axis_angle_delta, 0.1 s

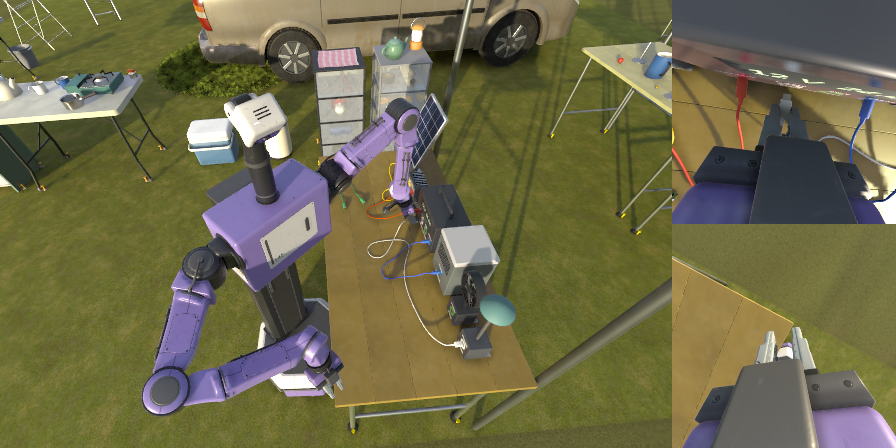R 454 -171 115, 37 -2 -93, -7 -100 0, 24. L 210 576 54, 26 28 -93, 74 -67 0, 15. Base. Camera 677 -330 1154, -48 45 -75, 72 69 -4

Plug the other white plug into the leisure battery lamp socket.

right position: 0.0 0.0 0.0
left position: 0.3 0.1 0.1; rotation: 0.81 0.05 0.58 0.9; gripper: 0.7
base: 0.0 0.0 0.0
